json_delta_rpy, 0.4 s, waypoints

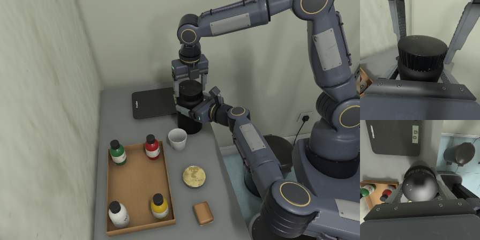R 480 -419 191, 0 0 -100, -99 -15 0, 86. L 482 -421 133, 54 -80 -26, -83 -56 0, 95. Camera 616 251 771, -10 -67 -73, -98 17 -3

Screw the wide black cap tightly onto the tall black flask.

{"right": {"position": {"x": -0.3, "y": -1.0, "z": -2.1}, "rotation": {"roll": 0.0, "pitch": 0.1, "yaw": -43.1}, "grip": 0.69}, "left": {"position": {"x": -0.1, "y": 0.0, "z": -0.1}, "rotation": {"roll": 0.1, "pitch": 0.1, "yaw": 0.3}, "grip": 0.78}}
